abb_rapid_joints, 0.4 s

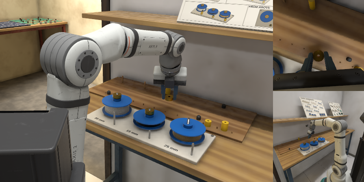R joints 45 3 96 10 62 -34, 440 -329 71, 34 -12 -93, -25 -97 3, 30. Torso joints 121. Base. Camera -397 -123 438, 92 -9 -38, -9 -100 3
MoveAbsJ [44.8,2.9,96.2,10.1,62.1,-34.2], vmax, fine, tool0;
g_MoveTo 30.1;
Set_torso [120.8];
Set_base [0.0,0.0,0.0];

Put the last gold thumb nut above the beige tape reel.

MoveAbsJ [55.6,-2.3,97.6,11.2,71.9,-45.0], vmax, fine, tool0;
g_MoveTo 19.0;
Set_base [0.3,0.0,0.0];
